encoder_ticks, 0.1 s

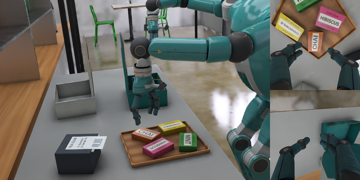R joints 99 82 -68 107 106 -75 -43, 504 -224 172, 9 27 -96, -2 96 27, 27, tips 0 -23 146, 12 21 147, -12 21 147. L joints 90 61 -53 55 80 -94 -120, 633 390 97, 1 0 -100, 68 73 0, 70, tips 0 44 146, 12 -43 147, -12 -43 146. Torso joints 417. Base. Camera 731 1331 550, -7 -93 -35, -99 10 -8
3178,2981,1278,3268,3252,1193,1563,27,0,-23,146,12,21,147,-12,21,147,3067,2737,1446,2672,2963,977,679,70,0,44,146,12,-43,147,-12,-43,146,417,0,0,2048

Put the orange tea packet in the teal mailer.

3178,2980,1278,3267,3252,1192,1563,27,0,-23,146,12,21,147,-12,20,146,3054,2727,1445,2664,2957,994,676,70,0,44,146,12,-43,147,-12,-42,146,417,0,0,2048
